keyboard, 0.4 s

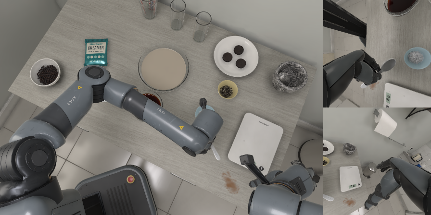R 275 647 -17, 0 100 0, 95 0 32, 96, tips 17 -13 122, 29 106 123, 6 107 125, -18 107 121. L 159 909 96, 63 78 -2, 73 -58 37, 0, tips 17 -41 123, 24 -56 124, 6 -55 123, -14 -43 57. Camera 1053, -1 97 24, 100 1 0

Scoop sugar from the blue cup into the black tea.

L> d11 r17 w14 k4 q11 l10
